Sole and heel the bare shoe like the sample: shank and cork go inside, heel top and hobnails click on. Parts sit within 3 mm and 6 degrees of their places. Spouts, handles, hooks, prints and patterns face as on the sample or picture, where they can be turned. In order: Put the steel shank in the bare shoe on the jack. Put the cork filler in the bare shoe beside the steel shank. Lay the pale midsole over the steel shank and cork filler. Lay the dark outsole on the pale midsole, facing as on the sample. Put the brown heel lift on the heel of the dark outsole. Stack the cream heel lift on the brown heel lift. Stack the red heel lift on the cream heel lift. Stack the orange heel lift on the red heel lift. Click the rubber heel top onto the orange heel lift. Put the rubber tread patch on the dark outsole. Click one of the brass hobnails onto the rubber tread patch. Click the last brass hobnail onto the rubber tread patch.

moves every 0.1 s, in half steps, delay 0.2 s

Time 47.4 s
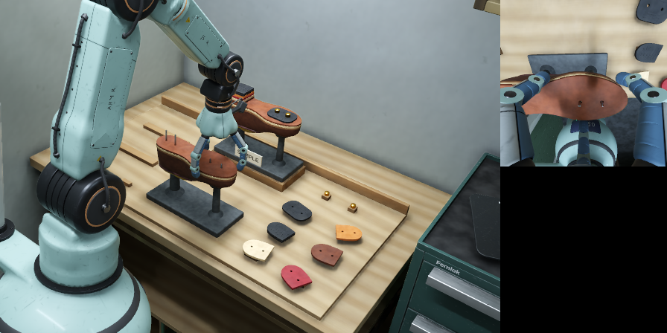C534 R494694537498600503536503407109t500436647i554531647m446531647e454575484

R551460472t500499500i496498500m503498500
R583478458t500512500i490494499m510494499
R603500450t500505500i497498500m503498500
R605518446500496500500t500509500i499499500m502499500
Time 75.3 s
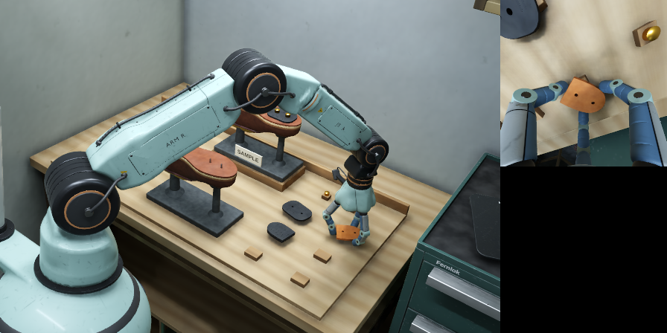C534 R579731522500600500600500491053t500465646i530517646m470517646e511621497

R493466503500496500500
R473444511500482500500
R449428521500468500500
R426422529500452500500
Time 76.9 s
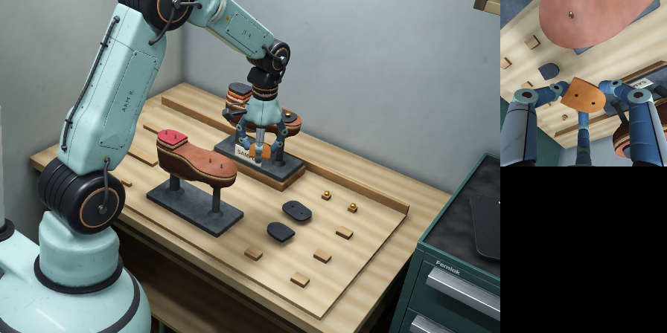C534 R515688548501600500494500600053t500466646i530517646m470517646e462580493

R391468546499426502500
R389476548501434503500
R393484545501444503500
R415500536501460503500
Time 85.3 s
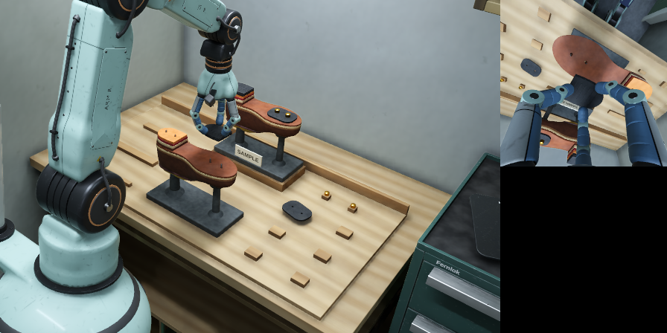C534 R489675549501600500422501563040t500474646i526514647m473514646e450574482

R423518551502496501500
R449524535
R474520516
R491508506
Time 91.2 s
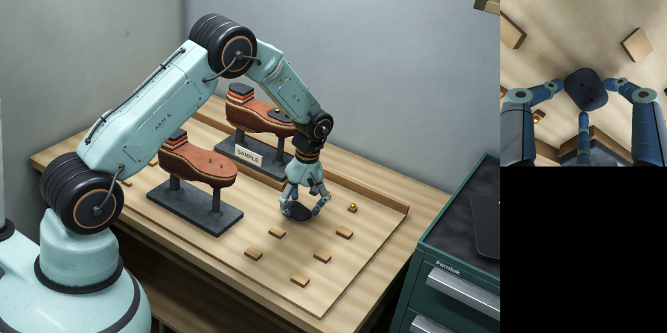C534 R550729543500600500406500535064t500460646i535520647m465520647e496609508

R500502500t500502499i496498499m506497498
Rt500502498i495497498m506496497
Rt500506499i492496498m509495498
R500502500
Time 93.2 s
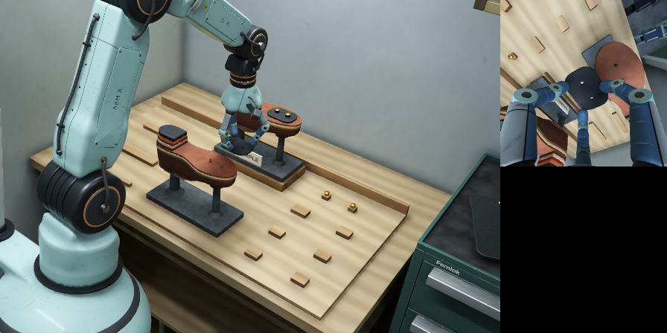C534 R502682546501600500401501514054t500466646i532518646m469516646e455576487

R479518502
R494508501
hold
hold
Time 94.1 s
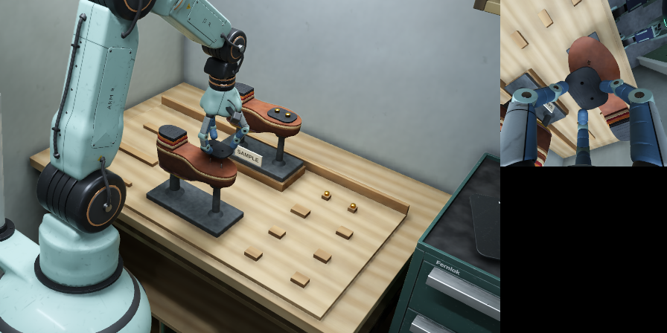C534 R496685540499600500401499512054t500466646i532518646m469516646e452574482

R499518494
R500520500
R500520500
R500512500
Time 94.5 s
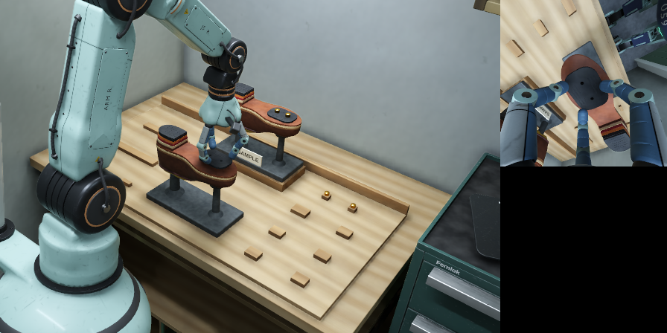C534 R495688536499600500401499512054t500466646i532518646m469516646e452574482

hold
R500500500
hold
hold
Rt500502500i494497499m505499499
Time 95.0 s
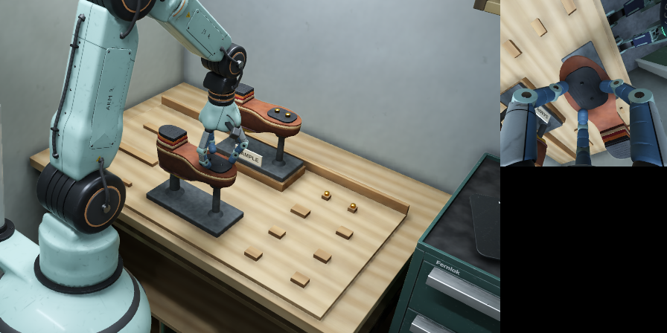C534 R496690536499600500401499512054t500466646i532518646m469516646e453575483

Rt500498500i499500500m500502500
Rt500495500i503502500m496504500
Rt500494500
hold
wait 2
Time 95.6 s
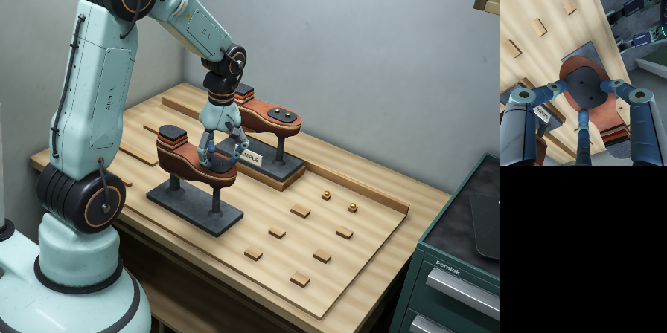C534 R496690536499600499401499512062t500461646i534519646m466519646e453575483

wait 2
R500474500t500511500i490494500m510494500
R504452501
R524458507t500512500i490494500m510494500
R549484517t500503499i495497499m505497499
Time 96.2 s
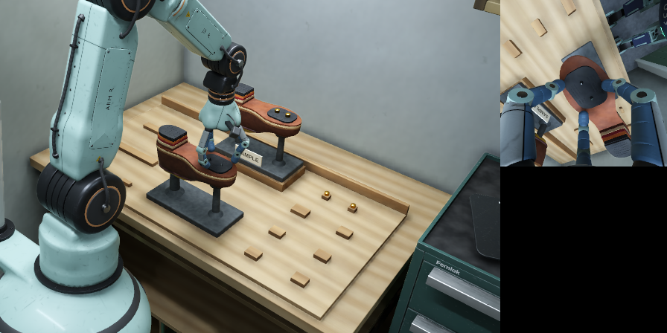C534 R496686536499600500401499512054t500465646i531517647m469518647e451574481

R578512527t500514495i482490492m518490492
R598534534t500505499i494497498m506497498
R605548534t500515495i482490492m518490492
R604554533t500498501i502501502m498501502
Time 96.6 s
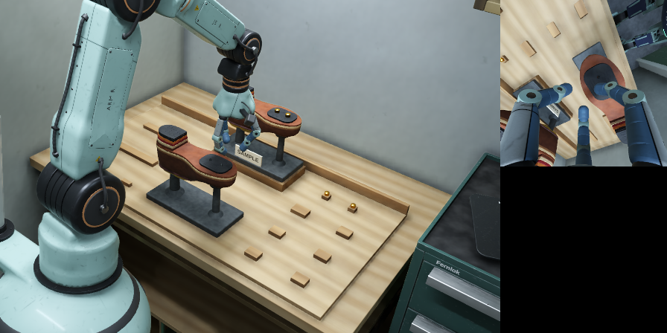C534 R508685541498600499401498512025t500477644i517510643m483510643e460578489

R601558533t500508497i490494496m510494496
R601560533502498497500t500492504i511507506m489506506
R599562532
R598564531
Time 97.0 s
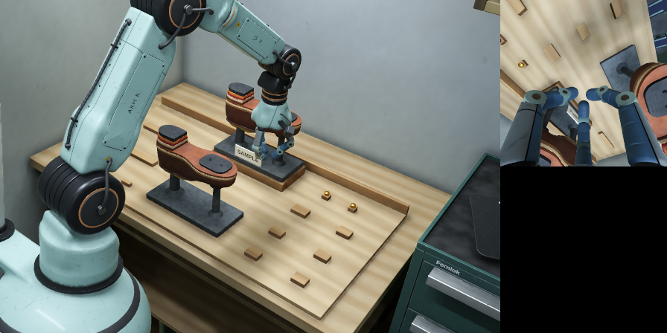C534 R531696548498600499401498512010t500483643i510506641m490506641e478591501

R597566533
R597568533
R593572530i501500500
R587572529
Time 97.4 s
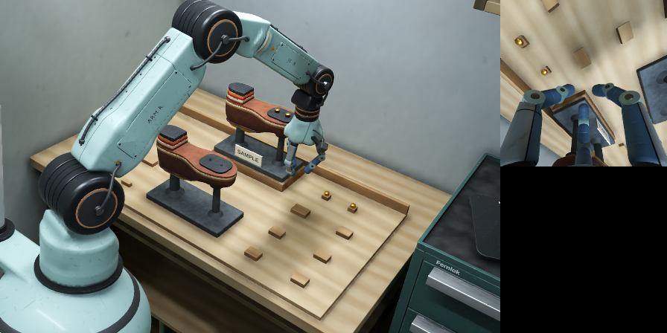C534 R552710555498600500401498511032t500476646i521512647m479512647e494609510

R567564522
R543550515501500496500
R519528508
hold
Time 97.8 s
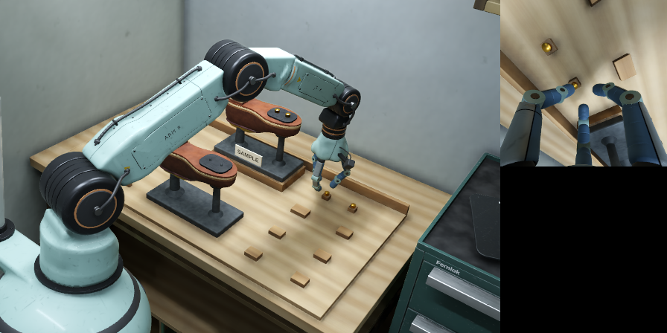C534 R568724560499600500401499511032t500475646i521512647m479512647e504629515

hold
hold
R502514501t500511500i490494500m510494500
R501526503
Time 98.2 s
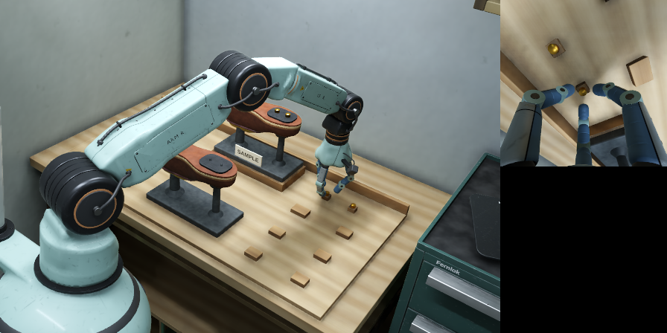C534 R570726561500600500401500511032t500475646i521512647m479512647e505630515

R499520502t500512500i490494500m510494500
Rt500503499i495497498m505497498
R498502499t500506498i492495496m509495496
Rt500505497i493496496
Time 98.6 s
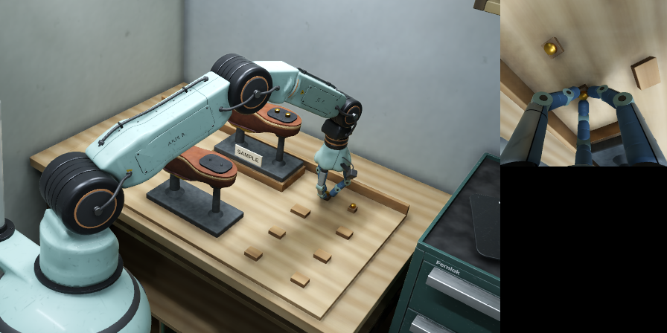C534 R570730561500600500401500511012t500486647i512507647m487507647e505632515

Rt500506498
Ri495498498m508495496
Ri494497497
R501500498
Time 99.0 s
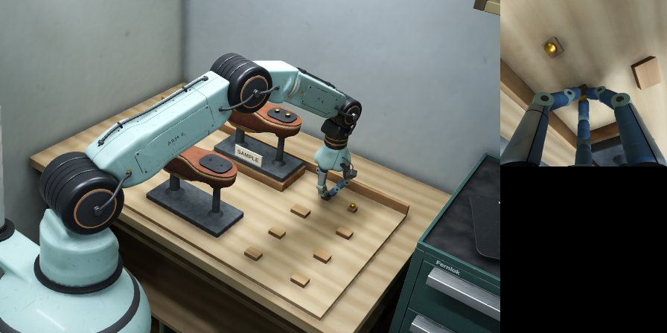C534 R570730561501600500401500511010t500486646i510506646m488507647e505632515

R500486500
R498464499
R488430496500498500500
R473404493500496500500
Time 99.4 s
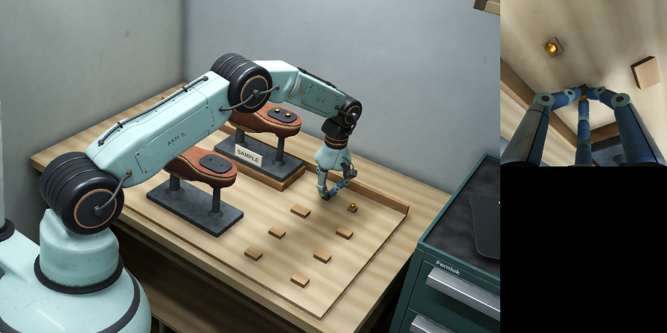C534 R570728561500600500401500511009t500487647i510506646m488507647e505630515

R451396490500494500500
R430400488499492502500
R414412484499490502500
R402422481499488502500
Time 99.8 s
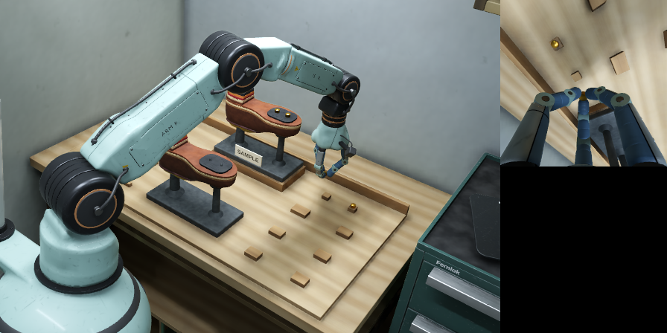C534 R562708560501600500400501508009t500487647i510506646m489506647e495611511

R392434481499488502500
R388446479499490502500
R381454479501490503500
R379462478501488503500
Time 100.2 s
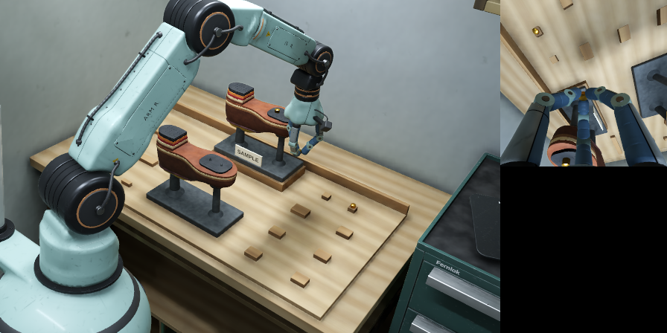C534 R540692556501600500400501499009t500487647i510506646m489506647e478591503

R378470476499488502500
R377476478499490502500
R375484477499492502500
R379494478499492502500
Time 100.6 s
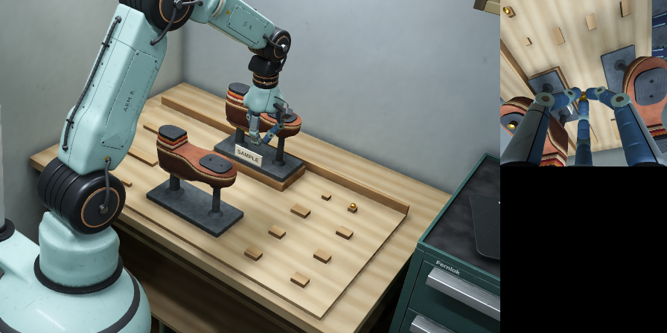C534 R514684550501600501400501491009t500487647i510506646m489506647e461579492

R403508482
R433516488499496502500i495496497m508497496
R465512495
R488506499
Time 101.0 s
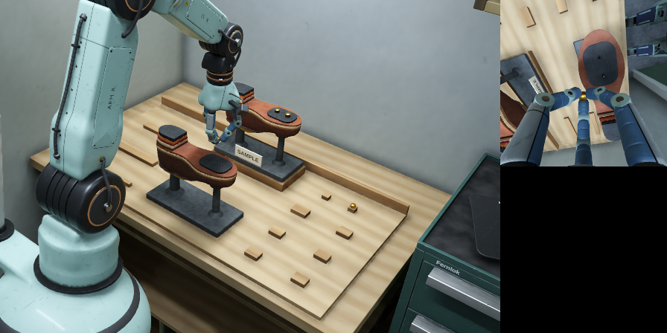C534 R491684546501600500401501487009t500487647i510506646m489507647e451575483

hold
R500500500t500505497m506496497
R501500496
R506500480502500501500
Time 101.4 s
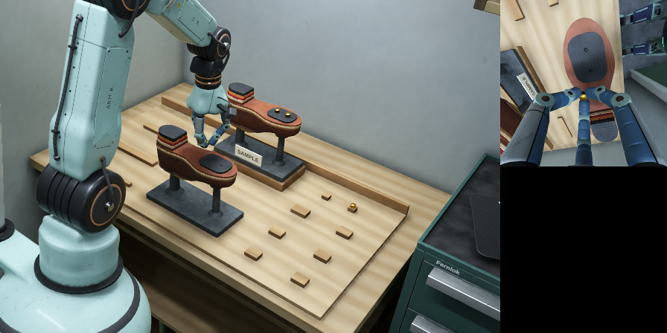C534 R488685545501600500401501486009t500487647i511505646m490507647e451574483

R512502462504500501500
R514506459506500499500
R509512465504500498500
R505514482
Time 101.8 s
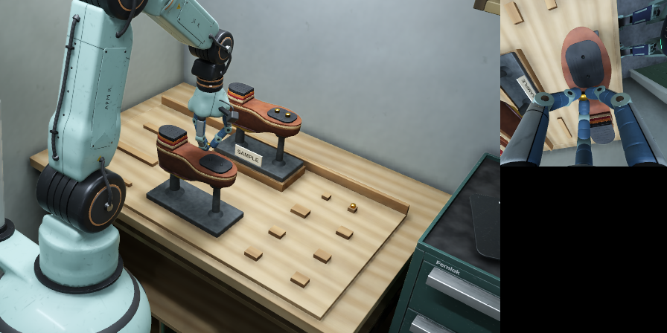C534 R490686540500600502401501486009t500487646i511505646m489507647e449573479

R502514494
R501514498
R500514500i493497497m505495497
hold
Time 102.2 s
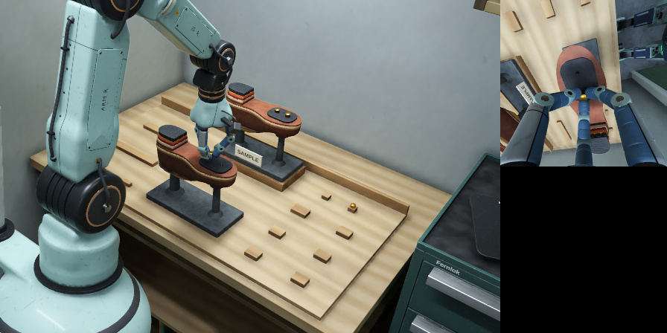C534 R491688536501600503401501486009t500487646i511505646m489507647e449573479

hold
R500500500
hold
Rt500504499i495498498m505497498
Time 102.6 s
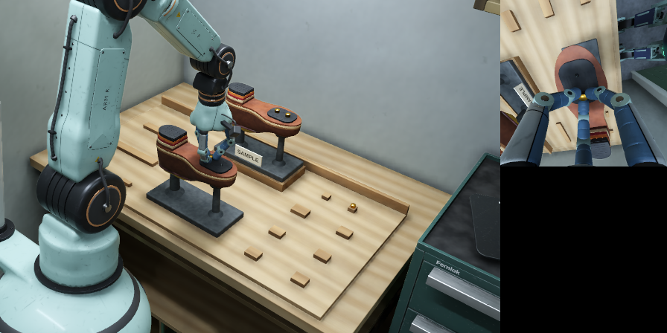C534 R491690536501600503401502486009t500487646i510506646m489506647e450574480

Rt500501499i498499499m502499499
Rt500499500i501500500m499501500
Rt500497500i503502500m497502500
Rt500496500i504502500m496502500
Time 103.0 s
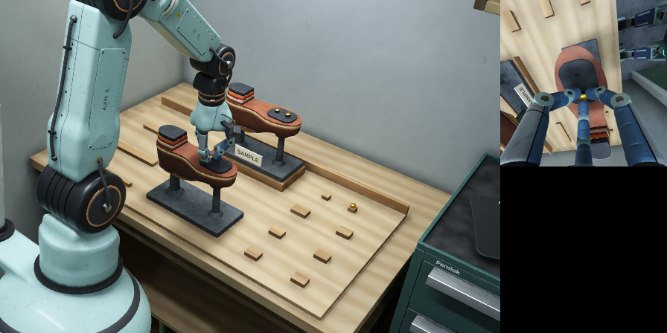C534 R491690536501600503401502486010t500486646i511506646m488507647e450574480

hold
hold
hold
hold
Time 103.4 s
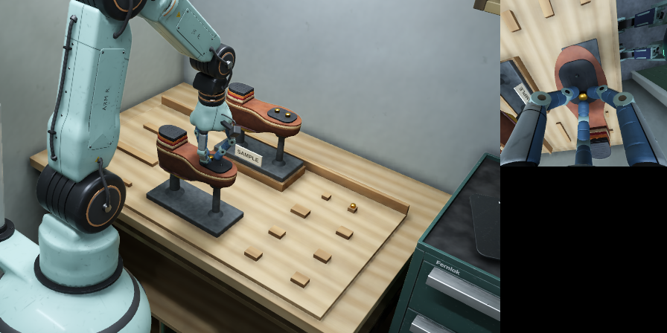C534 R491690536501600503401502486018t500482646i514508646m485509647e450574480

R500494500
R500488500
R500486500i501501500m499501500
R500488500t500499500
Ri501501500
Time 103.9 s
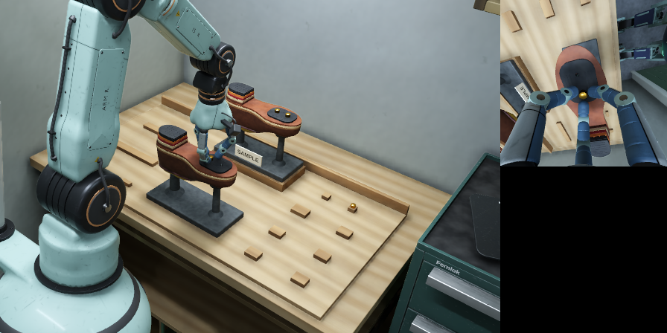C534 R491688536501600503401502486018t500482646i515508646m484509647e449573479

Ri501501500
hold
hold
R502500501497500501500t500504500i496498500m505497500
R501500503493500503500
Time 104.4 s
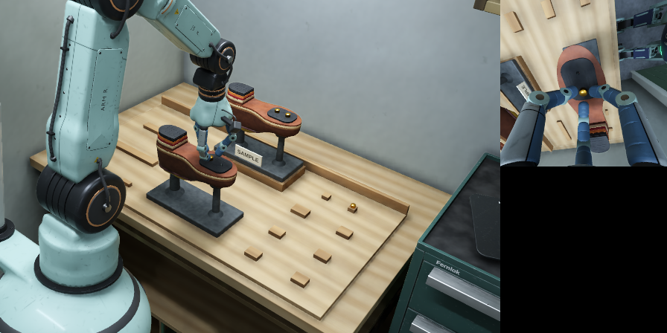C534 R491687536501600503401502486021t500481646i516509646m484510647e449573478

R501502503t500504500
R500502500t500504500i496498500m505497499
Rt500504500i496498500m505497499
R500502500t500504500i496498500m505497500
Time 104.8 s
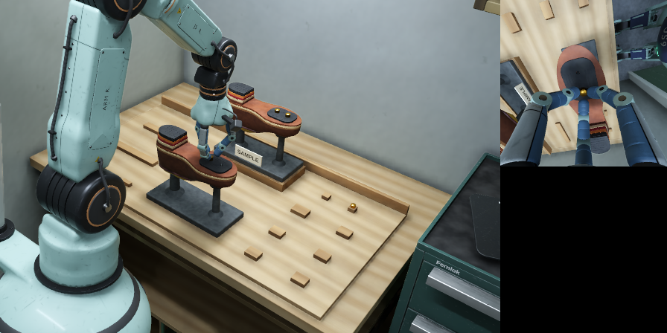C534 R491687537500600500401500486012t500485646i512507646m488507647e450574480

R500508500t500504500i496498500m504498500
R500512500t500504500i496498500m504498500
R500514500t500504500i496497500m499500500
R500518500t500502499i497498498m503498498
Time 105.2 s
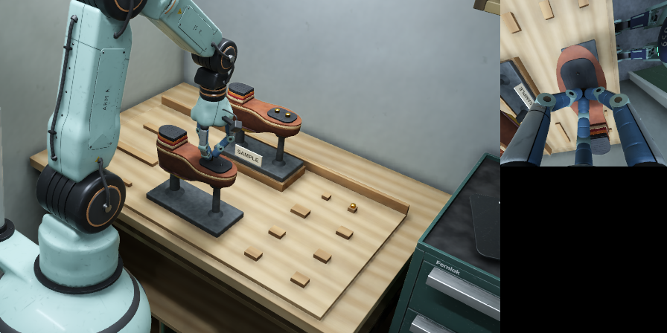C534 R491688537500600500401500486003t500490646i509505646m493504647e450574480

R500524500t500504497i493496496m507496496
R500526500
R500526500
R501524498
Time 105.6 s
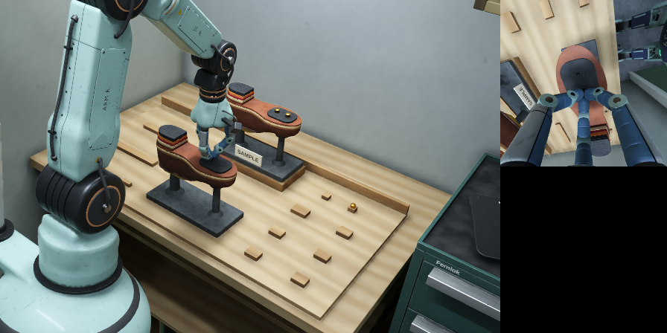C534 R491689537500600501401500486001t500491646i508505646m493504646e451574481

hold
hold
R501526498
hold
R501528498
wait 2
R501522498t500502499i497498499m504498499
R501516498t500501500i499500500m501500500
R501508498t500498500i502501500m498501500
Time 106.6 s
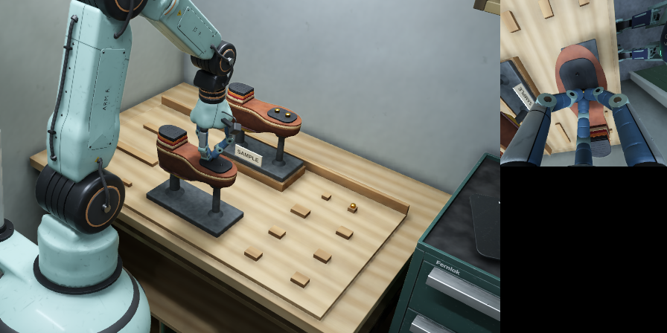C534 R491689537500600501401500486001t500491646i508504646m493504645e450574481

R501500498t500496500i504502500m496502500
R500490500t500489500i509505500m490506500
R500484500t500488501i510506501m488507501
R500488500t500493501i507504501m492505501
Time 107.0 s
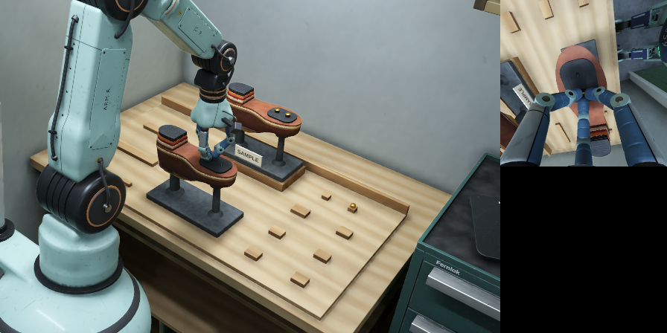C534 R491688537500600500401500486009t500486646i512506646m490506645e450574480

Ri503502501
R500498500
hold
R503498499t500496500i504502500m496502501
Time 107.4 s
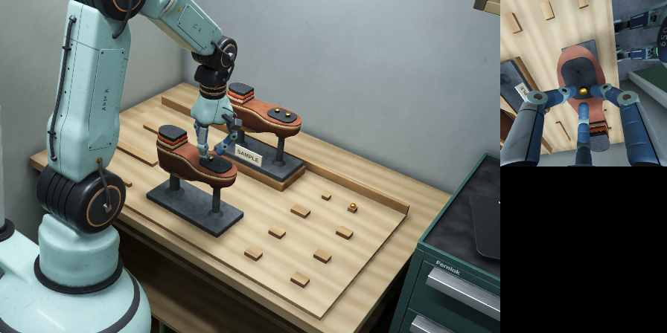C534 R491686537500600500401500486025t500479647i518510647m482510646e449573479

R513484502
R531472504500502500500i503502500
R568486508500508500500
R601510512500512500500
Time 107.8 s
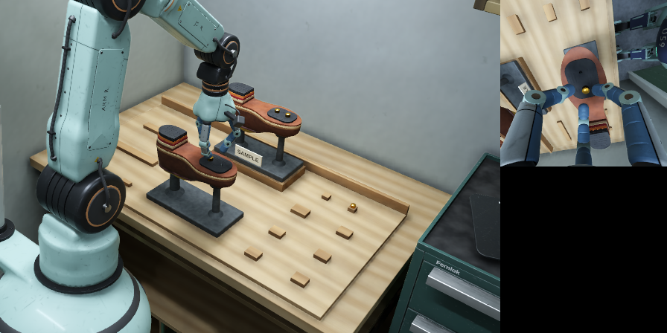C534 R494683537500600501401500486033t500475647i521512647m479512647e450573479

R618528516498514499500
R622536516498516499500
R622542516500520500500
R621548515501522498500
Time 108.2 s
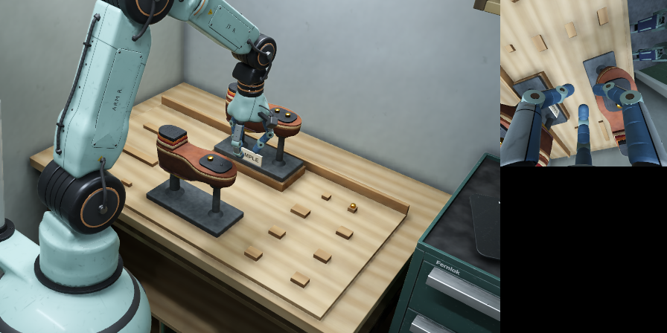C534 R518687540499600500400499497033t500475647i521512647m478512647e464580490

R619550514499522497500
R617552513499522497500
R616556515501522498500
R616560515501522498500
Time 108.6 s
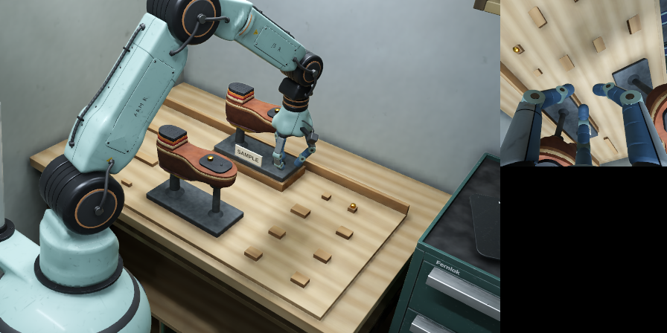C534 R544697544499600500401499513033t500475647i521512647m478512647e483593500

R615562516499522497500
R611566516499520497500
R606572515502518497500
R599574512502514497500
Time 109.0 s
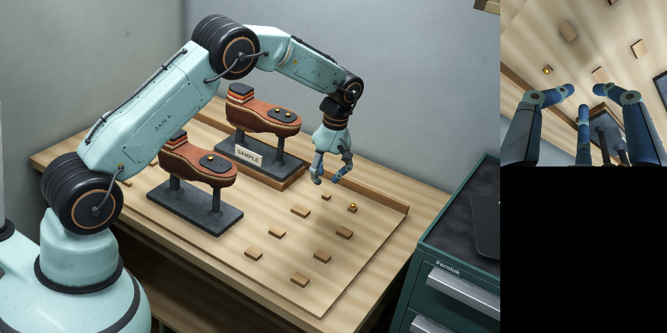C534 R569710547499600499404499528033t500475647i521512647m478512647e501614506

R574570510501510498500
R544560506499508497500
R519534504
R505512503
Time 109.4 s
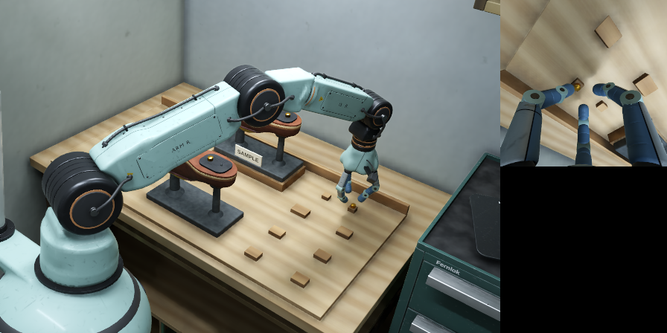C534 R585725549499600500407499536033t500475647i521512647m478512647e513638508

hold
hold
R502514501t500506500i495497500m506497500
R502526501t500512500i490494500m511494500
